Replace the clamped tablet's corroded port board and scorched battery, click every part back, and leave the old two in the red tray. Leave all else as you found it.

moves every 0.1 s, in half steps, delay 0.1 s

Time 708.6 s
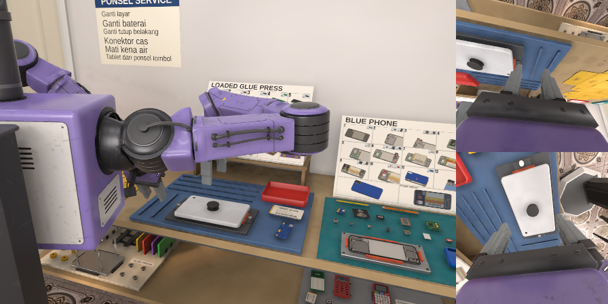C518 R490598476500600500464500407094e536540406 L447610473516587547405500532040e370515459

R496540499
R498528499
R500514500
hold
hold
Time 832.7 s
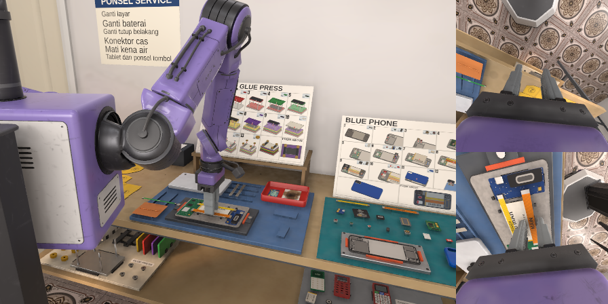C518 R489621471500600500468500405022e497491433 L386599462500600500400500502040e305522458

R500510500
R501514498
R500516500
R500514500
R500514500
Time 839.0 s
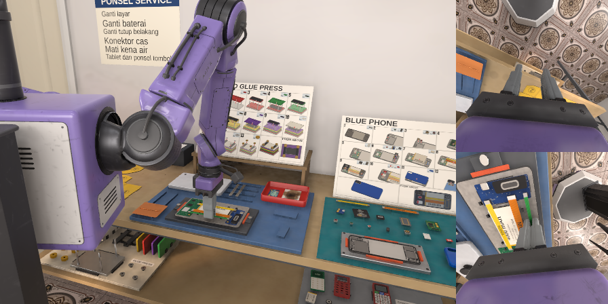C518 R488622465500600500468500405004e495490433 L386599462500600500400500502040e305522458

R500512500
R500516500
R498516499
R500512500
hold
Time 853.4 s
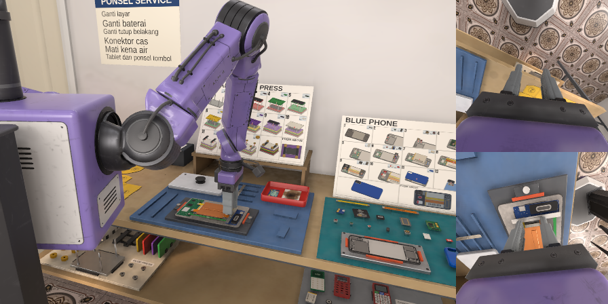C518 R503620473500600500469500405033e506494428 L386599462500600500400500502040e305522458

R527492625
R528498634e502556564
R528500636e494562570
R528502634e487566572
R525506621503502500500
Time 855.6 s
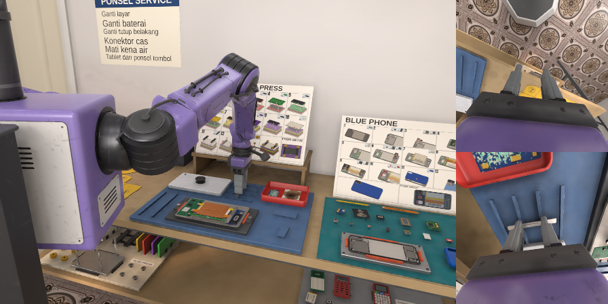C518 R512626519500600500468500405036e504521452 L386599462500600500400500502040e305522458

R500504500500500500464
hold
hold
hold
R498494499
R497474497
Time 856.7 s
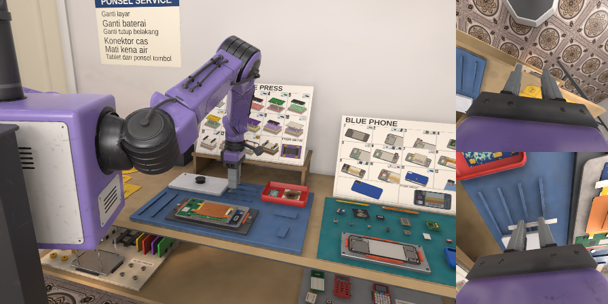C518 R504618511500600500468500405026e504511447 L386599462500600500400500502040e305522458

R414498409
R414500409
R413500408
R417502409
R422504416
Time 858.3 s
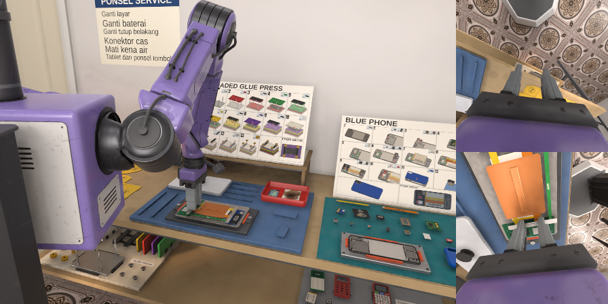C518 R475622479500600500468500405026e490493441 L386599462500600500400500502040e305522458

R498516499
R498518499
hold
hold
hold
R498510499
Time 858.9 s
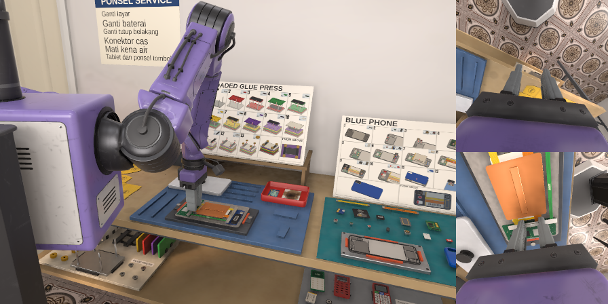C518 R475622479501600500468501405026e490494442 L386599462500600500400500502040e305522458

R498504499499500502510
R498502499499500502507
hold
hold
R500498500
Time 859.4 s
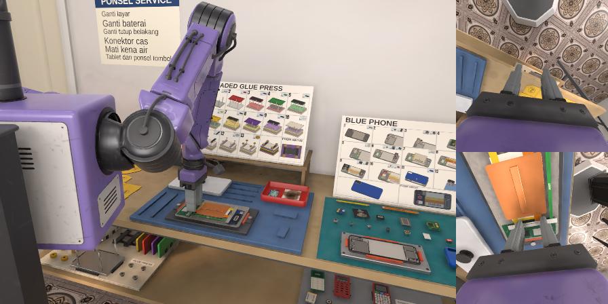C518 R475622479500600500468500405034e490494442 L386599462500600500400500502040e305522458

R499482504
R500464516e502484481
R502456548
R503460582500500500522
R501476609
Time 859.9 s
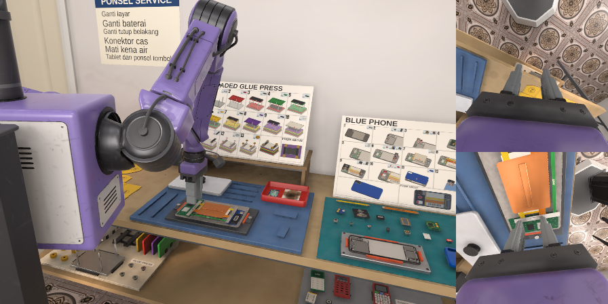C518 R475617484500600500468500405033e491492439 L386599462500600500400500502040e305522458

R501488622
R501498625
R501500625
R503500623
R503500619
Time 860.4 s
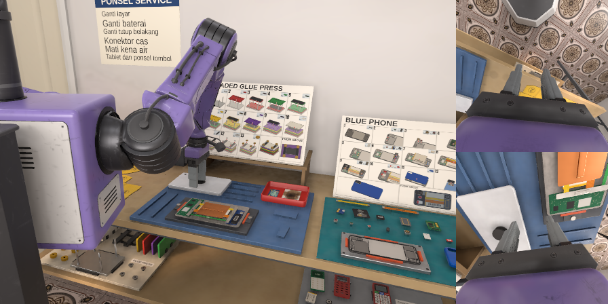C518 R475614510500600499468499405055e491502449 L386599462500600500400500502040e305522458

R502502605
R502504587
R500508557
R500512531
R500518513
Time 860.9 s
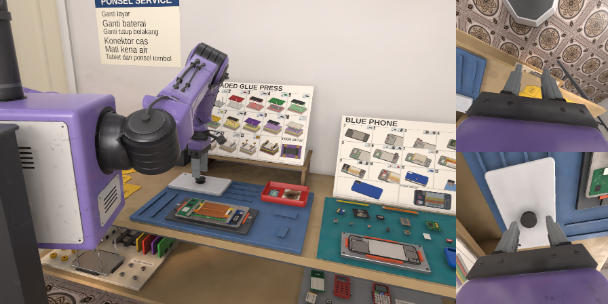C518 R475615530499600499468499405055e486515459 L386599462500600500400500502040e305522458

R501518506
R502514501
R500508500
hold
hold
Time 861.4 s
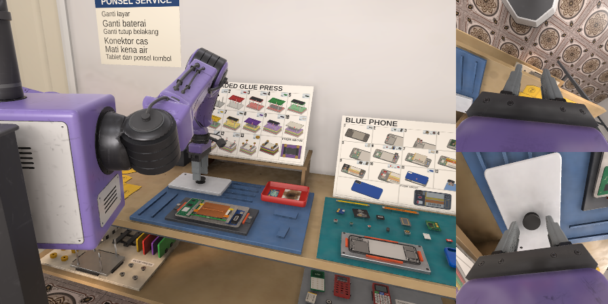C518 R475618531499600500468500405055e486518460 L386599462500600500400500502040e305522458

hold
hold
R500510500
R500520500e492510506
R500526500
R500522500
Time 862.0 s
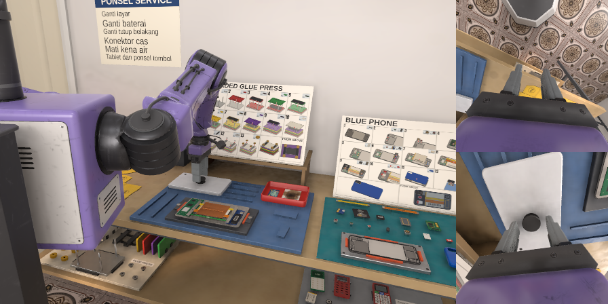C518 R475620531499600500468500405055e486519461 L386599462500600500400500502040e305522458

R502514501
hold
hold
hold
R500500500500502500460
R500500500500502500460
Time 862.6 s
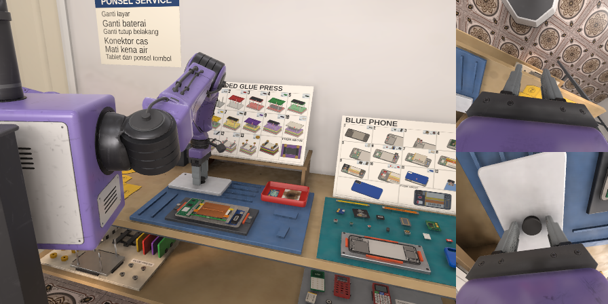C518 R475623531500600500468500405055e485521462 L386599462500600500400500502040e305522458

R500500500500500500460
R500500500500500500490
R500488497500500500490
R502470491501500498490
R507454469
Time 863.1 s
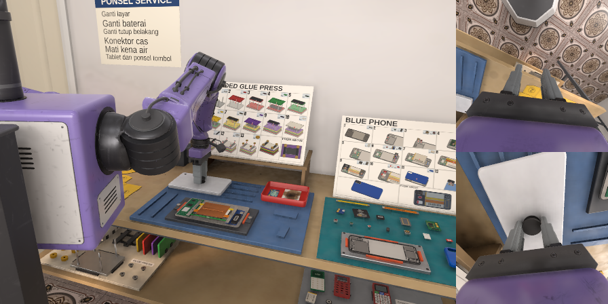C518 R475622531500600500468500405036e485521462 L386599462500600500400500502040e305522458

R516450436
R523462405
R528478386
R529490376e539434434
R530496375e533440434
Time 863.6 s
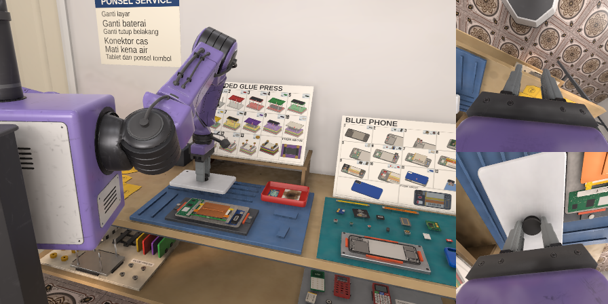C518 R480614514500600501468501405036e491507452 L386599462500600500400500502040e305522458

R530500375e529446433
R530500375497500500500e526452433
R530504378e522458435
R527506385e517466441
R522514407e510478459
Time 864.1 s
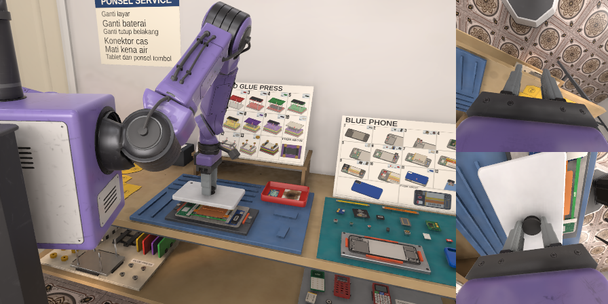C518 R487614488500600501468501405036e498495437 L386599462500600500400500502040e305522458

R516522436e505490481
R509522464e501500498
Re500502503
R501506496500498500500
hold
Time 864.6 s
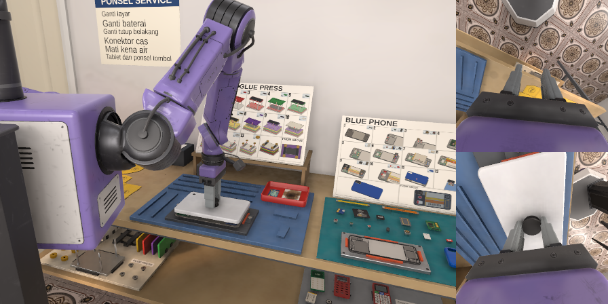C518 R490618477500600500468500405036e500492432 L386599462500600500400500502040e305522458

hold
hold
R500504500
R500510500
R500512500
R500512500
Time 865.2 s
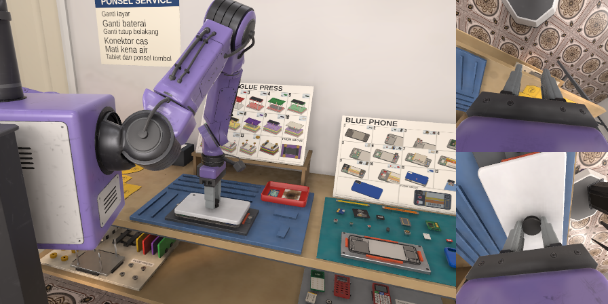C518 R490619476500600500469500405036e500493433 L386599462500600500400500502040e305522458

R500508500
R498506499500500500516
R500502500
hold
hold
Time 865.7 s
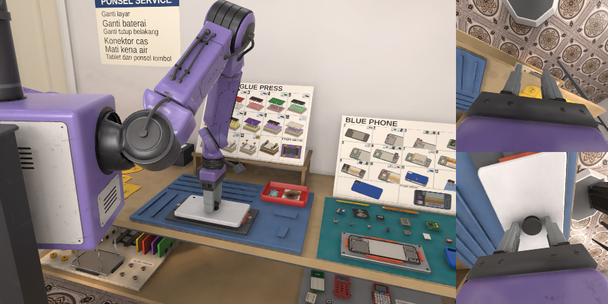C518 R490620476500600500468500405052e500494434 L386599462500600500400500502040e305522458

hold
R500502500
R500504500
R500510500
R500512500
R500514500
R500518500
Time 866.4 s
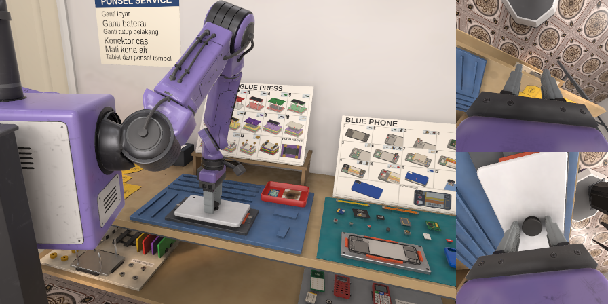C518 R490621477500600500469500405052e499494435 L386599462500600500400500502040e305522458

R500522500
R500526500
hold
hold
hold
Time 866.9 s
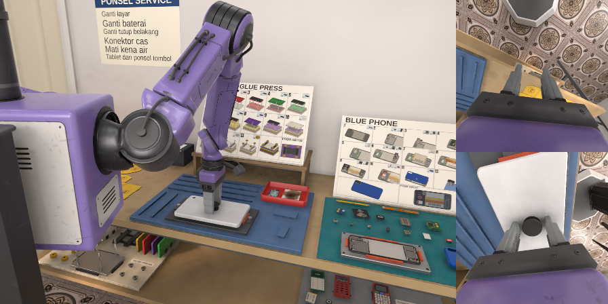C518 R490622476501600500469500405052e499495436 L386599462500600500400500502040e305522458

R500514500
R500502500
R500486500
R500466500
R500434500
R500414497500500500540
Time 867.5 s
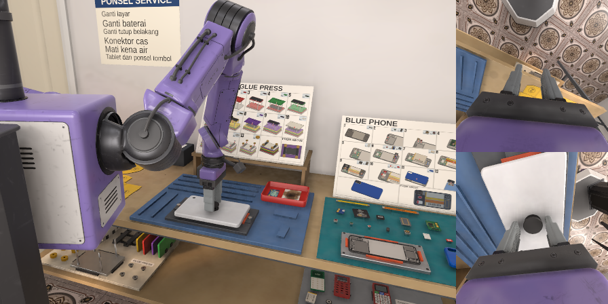C518 R490618477500600500469500405052e500493434 L386599463500600500400500502040e305522458

R500410497500500500540
R501420498500500500524e494468441
R500440500
R502458501
R499476502
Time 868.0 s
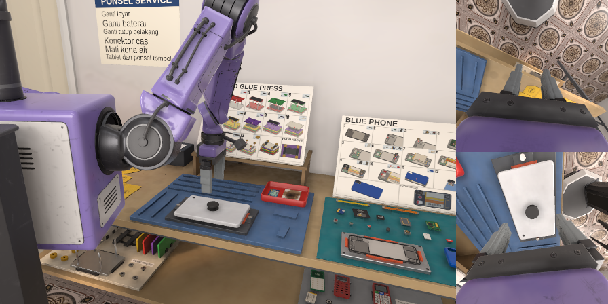C518 R490601476500600501468501405094e500486420 L386599462500600500400500502040e305522458

hold
R500498500
hold
hold
hold
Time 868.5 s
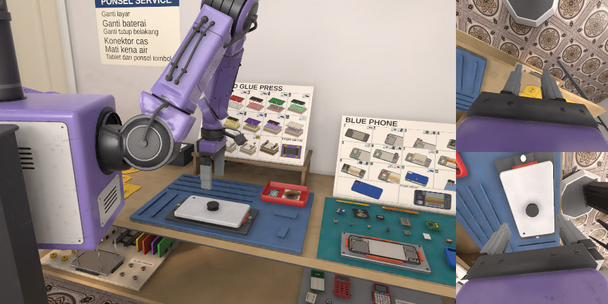C518 R490599476500600500468500405094e500485418 L386599462500600500400500502040e305522458

hold
hold
hold
hold
hold
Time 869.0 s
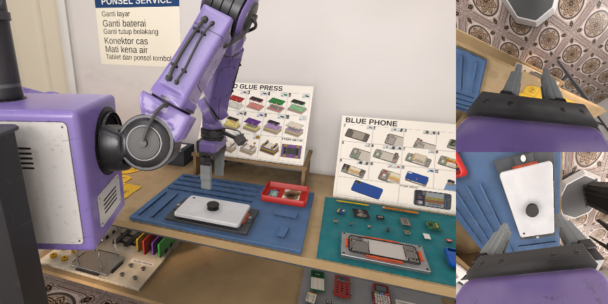C518 R490599476500600500468500405094e500485418 L386599462500600500400500502040e305522458

done
